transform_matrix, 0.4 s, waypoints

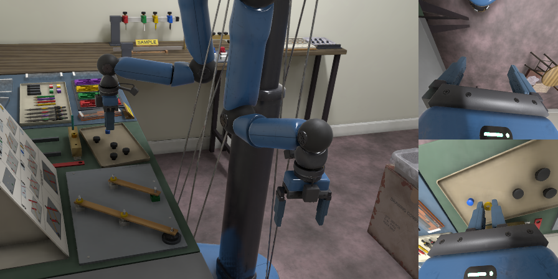R 293 -303 860, 0 0 -100, 16 99 0, 18. L 80 498 938, 0 0 -100, -94 34 0, 94. Base. Camera 754 1192 1604, -45 -77 -45, -88 47 7
right matrix: -0.988 0.157 0.002 0.293 0.157 0.988 0.000 -0.303 -0.001 0.000 -1.000 0.860; gripper: 0.018
left matrix: -0.344 -0.939 0.000 0.080 -0.939 0.344 0.000 0.498 0.000 0.000 -1.000 0.938; gripper: 0.094
base: 0.000 0.000 0.000

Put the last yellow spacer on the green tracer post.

right matrix: -0.988 0.157 0.000 0.293 0.157 0.988 0.001 -0.302 0.000 0.001 -1.000 0.862; gripper: 0.012
left matrix: -0.344 -0.939 -0.001 0.080 -0.939 0.344 0.000 0.498 0.000 0.001 -1.000 0.938
base: 0.001 0.000 0.004
